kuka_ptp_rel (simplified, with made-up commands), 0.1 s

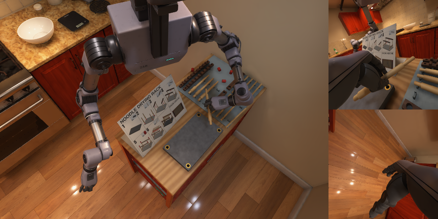R joints -17 23 97 -5 -69 0, 299 -494 45, -40 -46 -79, 91 -8 -41, 96, tips 15 -12 123, 26 105 124, 5 106 125, -16 106 122, -40 102 103. L joints -25 45 115 97 -95 -80, 161 292 132, -38 -23 -90, 16 94 -31, 10, tips 15 -35 124, 22 -60 125, 5 -60 125, -12 -43 55, -28 -39 51. Torso joints 692. Base. Camera 688 -205 1204, -47 19 -86, 36 93 0

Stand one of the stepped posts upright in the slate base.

L: PTP_REL {A1 2.02, A2 -1.76, A3 -1.23, A4 0.86, A5 -0.49, A6 4.19}
L: GRIP(0.0)
